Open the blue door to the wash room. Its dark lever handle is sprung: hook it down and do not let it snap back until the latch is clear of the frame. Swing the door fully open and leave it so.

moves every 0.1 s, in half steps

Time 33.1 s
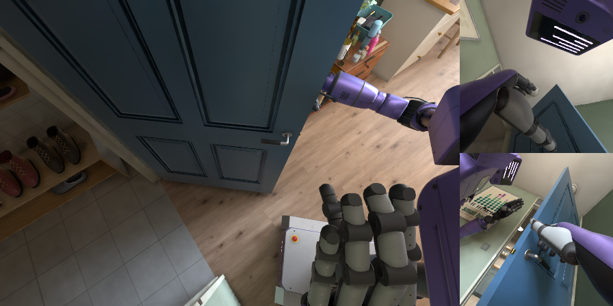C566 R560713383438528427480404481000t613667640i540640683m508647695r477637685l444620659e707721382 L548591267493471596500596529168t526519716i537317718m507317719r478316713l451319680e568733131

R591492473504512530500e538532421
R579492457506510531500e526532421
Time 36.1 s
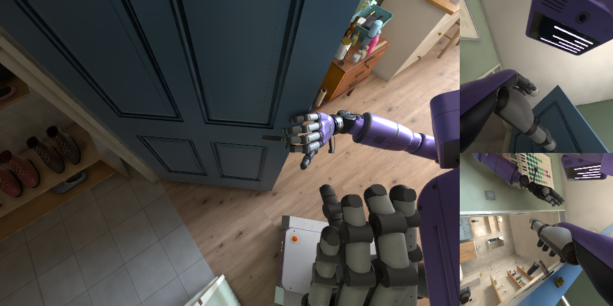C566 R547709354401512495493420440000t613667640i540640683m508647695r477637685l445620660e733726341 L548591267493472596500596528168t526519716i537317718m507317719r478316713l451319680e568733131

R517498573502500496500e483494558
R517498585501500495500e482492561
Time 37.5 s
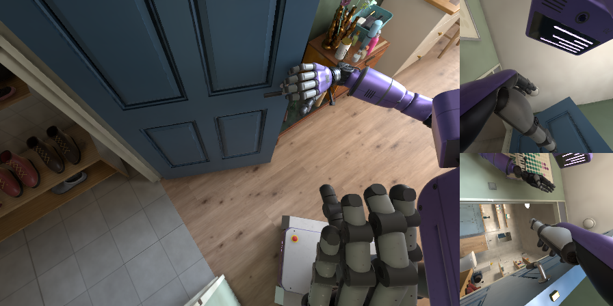C566 R553708414403522495486425436000t613667640i540640683m508647695r477637685l444620660e726714377 L548591267493472596500596528168t526519716i537317718m507317719r478316713l451319680e568733131

R499498554501502495500e471486546
R498498552
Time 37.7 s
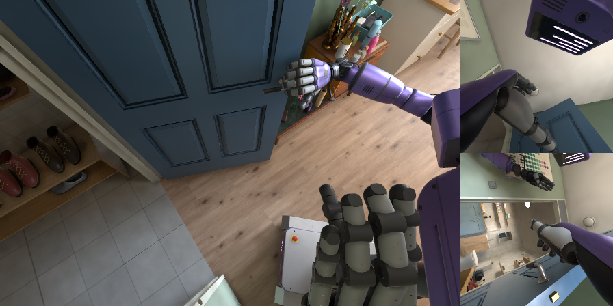C566 R553708420403523494486425435000t613667640i540640683m508647695r477637685l444620660e724712381 L548591267493472596500596528168t526519716i537317718m507317719r478316713l451319680e568733131

R497498548502504496500
R497498543502504496500
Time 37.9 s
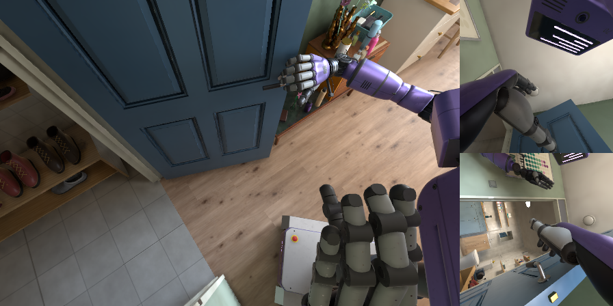C566 R552708425403524495485426435000t613667640i540640683m508647695r477637685l444620660e721711384 L548591267493472596500596528168t526519716i537317718m507317719r478316713l451319680e568733131

R498498540
R497498539502502496500
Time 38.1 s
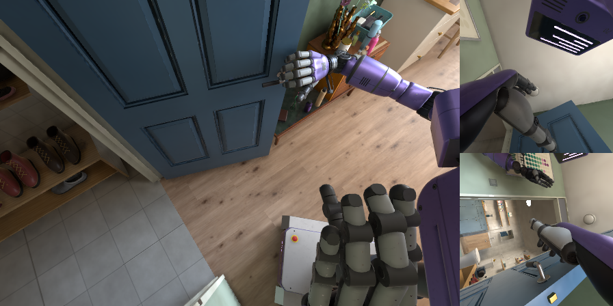C566 R552708430403525495484426435000t613667640i540640683m508647695r477637685l444620660e720710387 L548591267493472596500596528168t526519716i537317718m507317719r478316713l451319680e568733131

R498498536
R497496532501502497500
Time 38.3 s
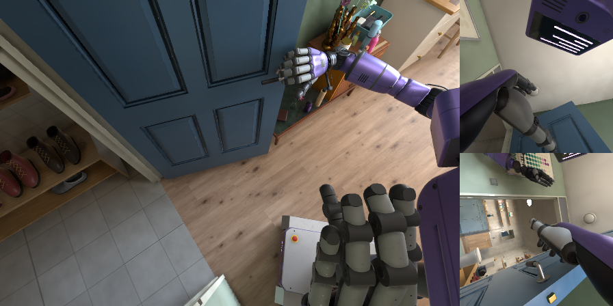C566 R551708434404526495484427434000t613667640i540640683m508647695r477637685l444620660e718708390 L548591267493472596500596528168t526519716i537317718m507317719r478316713l451319680e568733131

R497498527500502496500
R498500524
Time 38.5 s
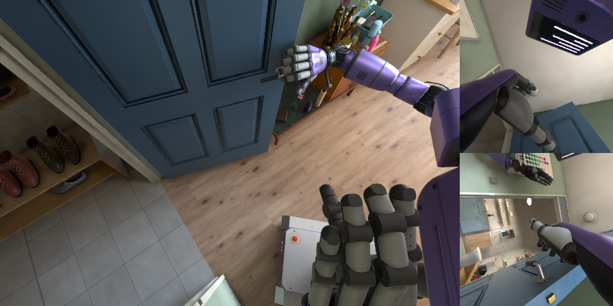C566 R551708438404527495483426434000t613667640i540640683m508647695r477637685l444620660e717707393 L548591267493472596500596528168t526519716i537317718m507317719r478316713l451319680e568733131

R499498522503502498500
R499498519
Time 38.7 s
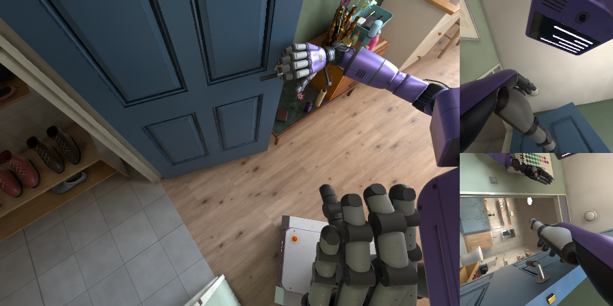C566 R551708440404528495482427434000t613667640i540640683m508647695r477637685l444620660e716706394 L548591267493472596500596528168t526519716i537317718m507317719r478316713l451319680e568733131

R500496516
R499498514501502497500
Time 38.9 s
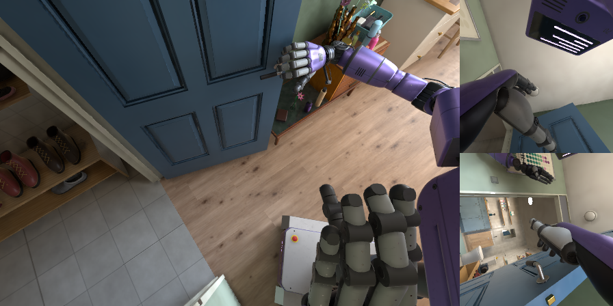C566 R550708442404528495482427433000t613667640i540640683m508647695r477637685l444620660e715706395 L548591267493472596500596528168t526519716i537317718m507317719r478316713l451319680e568733131

hold
hold
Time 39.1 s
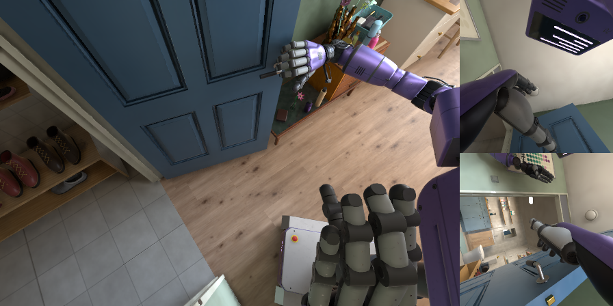C566 R550708443404529496481428433000t613667640i540640683m508647695r477637685l444620660e714705397 L548591267493472596500596528168t526519716i537317718m507317719r478316713l451319680e568733131

R503498498
hold
